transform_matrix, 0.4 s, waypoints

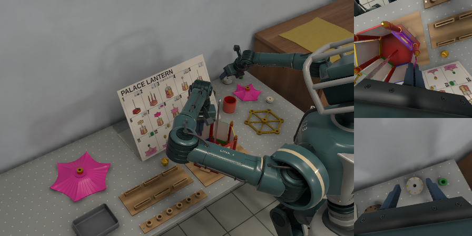R 715 -338 42, 57 -15 -81, -26 -97 -1, 66. L 480 125 134, 0 0 -100, 62 78 0, 2. Base. Camera -202 918 1175, 52 -52 -68, -69 -72 2
right matrix: 0.783 -0.260 0.565 0.715 -0.215 -0.966 -0.146 -0.338 0.584 -0.007 -0.812 0.042; gripper: 0.066
left matrix: -0.783 0.622 0.000 0.480 0.622 0.783 -0.002 0.125 -0.001 -0.001 -1.000 0.134; gripper: 0.002
base: 0.000 0.000 0.000

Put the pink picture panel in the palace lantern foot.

right matrix: 0.784 -0.260 0.564 0.715 -0.213 -0.965 -0.150 -0.338 0.583 -0.002 -0.812 0.041
left matrix: -0.783 0.622 0.000 0.480 0.622 0.783 -0.002 0.125 -0.001 -0.001 -1.000 0.115; gripper: 0.000
base: -0.001 0.000 -0.001
